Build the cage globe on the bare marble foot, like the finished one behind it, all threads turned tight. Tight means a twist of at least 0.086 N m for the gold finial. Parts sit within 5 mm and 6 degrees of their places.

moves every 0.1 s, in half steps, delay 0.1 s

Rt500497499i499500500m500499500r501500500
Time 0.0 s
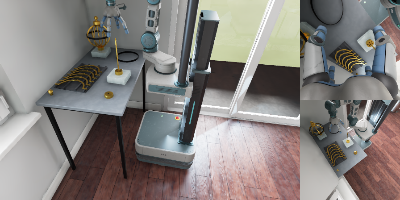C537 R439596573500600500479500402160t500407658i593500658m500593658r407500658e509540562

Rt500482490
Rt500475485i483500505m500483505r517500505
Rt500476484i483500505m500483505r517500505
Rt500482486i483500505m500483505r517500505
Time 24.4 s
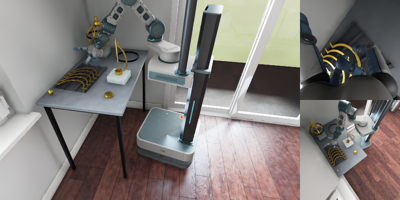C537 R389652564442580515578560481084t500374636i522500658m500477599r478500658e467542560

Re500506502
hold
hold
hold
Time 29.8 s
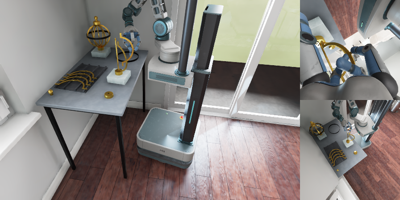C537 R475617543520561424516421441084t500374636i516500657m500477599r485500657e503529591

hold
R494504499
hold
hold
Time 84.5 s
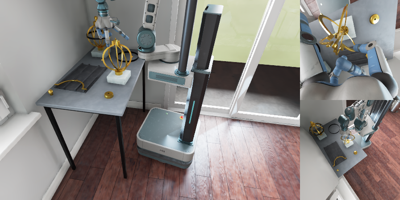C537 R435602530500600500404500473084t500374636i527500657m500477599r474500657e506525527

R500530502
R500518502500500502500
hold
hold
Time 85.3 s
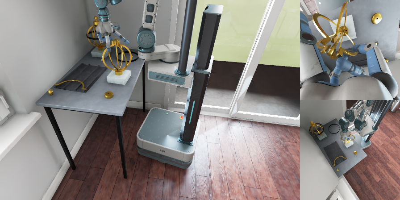C537 R435608530500600500404500473084t500374636i522500658m500477599r478500658e505525528

Ri488500496r512500496
Ri489500496r511500496
Ri489500496r511500496
Ri488500494r512500494
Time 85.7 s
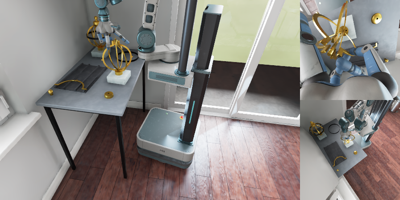C537 R435608530500600500404500473084t500374636i511500654m500477599r490500654e505525528

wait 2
R500498500
R500486500
R500474500
R500464500
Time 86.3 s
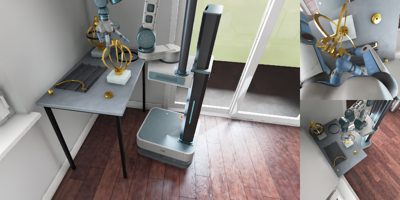C537 R435606530500600500404500473084t500374636i510500655m500477599r490500655e506525528

R502464500
R500476500
hold
hold
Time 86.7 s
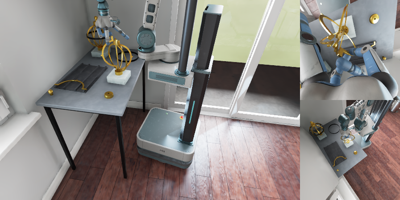C537 R435600530499600500404499473084t500374636i510500655m500477599r490500655e507525528

hold
hold
R497496496500494500500
R497492492500486500500
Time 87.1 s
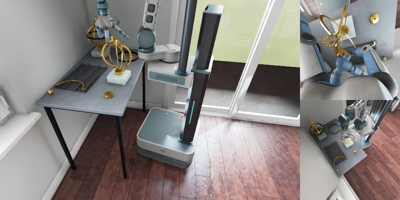C537 R435601530500600500404500472084t500374636i510500655m500477599r490500655e507525528

R500492488498476500500e501500496
R504496485498466500500
R509498480500454500500
R515498479500444502500
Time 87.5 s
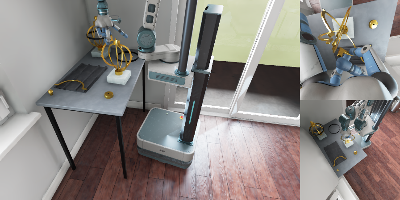C537 R436599527499600499412499453084t500374636i510500655m500477599r490500655e507525527

R521498476498438502500
R523498478498434500500
R523498482498436498500
R522500486498444498500
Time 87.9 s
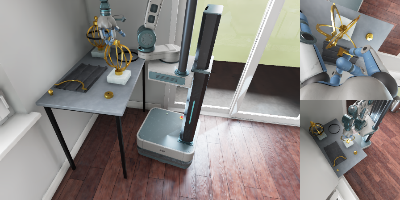C537 R440599522499600498442498419084t500374636i510500655m500477599r490500655e511526530

R519498491498454500500
R515500494500464500500
R512502500500474500500
R509506505498484500500
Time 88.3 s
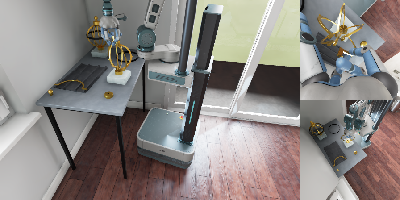C537 R444599521500600498471498404084t500374636i510500655m500477599r490500655e515527533

R505506505
R503506504
R500506502
R500506500
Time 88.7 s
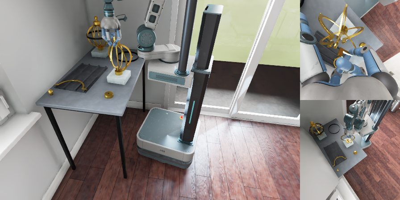C537 R445600521500600497475497403084t500374636i510500655m500477599r490500655e516527534

R500506500
hold
hold
hold
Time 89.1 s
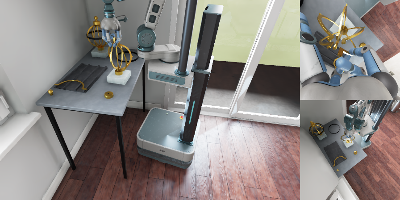C537 R445601521500600497475497403084t500374636i510500655m500477599r490500655e516527534

R498500502
R498502502
R498504502
R498506500
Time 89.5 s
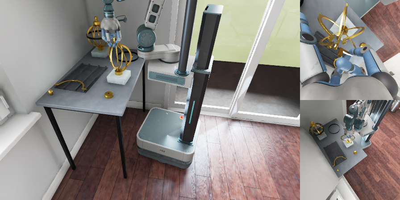C537 R444602522500600497475497403084t500374636i510500655m500477599r490500655e515527534

R500506500
R500508500
R500508500
R500510500
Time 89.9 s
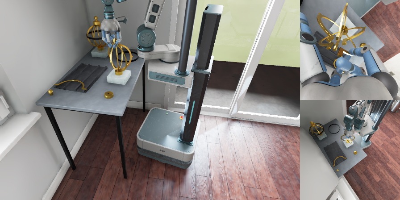C537 R444603522500600497475497403084t500374636i510500655m500477599r490500655e515527534

hold
hold
hold
R500508500502498500500
R502516500
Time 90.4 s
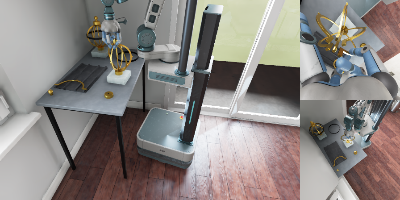C537 R444605522500600497475497403084t500374636i510500655m500477599r490500655e515527534

R502520500500500502500
R504516501
R502510502
hold
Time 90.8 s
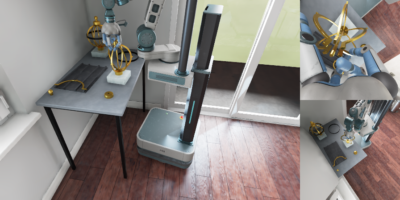C537 R445608522499600497476497403084t500374636i510500655m500477599r490500655e515527534

hold
Ri507500500r493500500
hold
hold
Ri507500500r493500500
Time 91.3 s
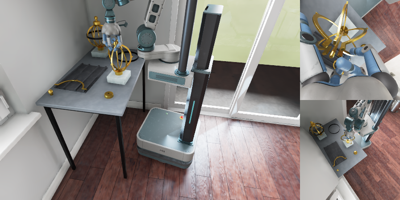C537 R445608522499600497476497403084t500374636i513500654m500477599r487500654e515527534

Ri504500502r496500502
Ri502500503
Ri499500502r501500502
Ri499500502r501500502
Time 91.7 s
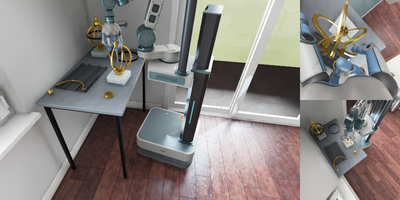C537 R445609522499600497476497403084t500374636i519500656m500477599r481500656e515527534

hold
hold
hold
R500488500
